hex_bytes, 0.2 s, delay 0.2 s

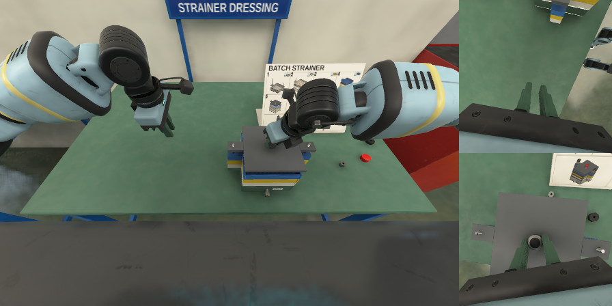R 140 380 312, -12 94 32, 94 1 34, 27. L -175 323 313, 1 99 15, 1 15 -99, 16. Base. Head 0 54. Camera 568, 0 81 58, 100 0 0

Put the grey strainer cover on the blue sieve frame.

7FF7FF81C80780180DFFF800800800800800800DA6800800800800800
